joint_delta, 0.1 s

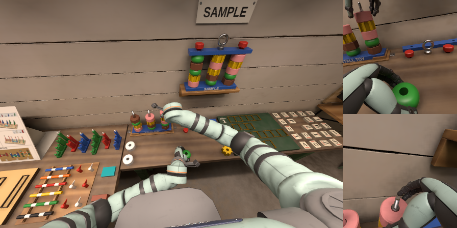R joints 48 22 -50 100 40 -102 141, 534 -18 162, 32 44 -84, 82 -57 0, 63, tips 12 1 105, 18 77 105, 3 77 105. L joints 18 4 -65 98 -1 -84 132, 340 -115 19, 19 -54 -82, -94 -33 0, 45, tips 13 -10 105, 17 -67 105, 3 -67 106. Torso joints 353. Base. Head -6 46. Camera 89 -9 633, 67 -7 -74, -10 -99 0

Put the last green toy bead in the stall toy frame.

R493509525546532452501501t500500500i500500500m500500500 L498500507513507490492485t501477496i499515498m501508499 B500500500
